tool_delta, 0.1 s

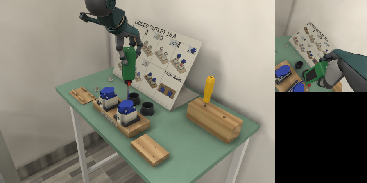R -30 339 738, 0 100 5, 66 -4 75, 37, tips 2 22 122, 26 71 125, 7 76 125. Base. Camera 608, 0 54 84, 100 -1 0

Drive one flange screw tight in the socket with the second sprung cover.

R500499500501500500485t513537488i496479494m499482494 B500500500
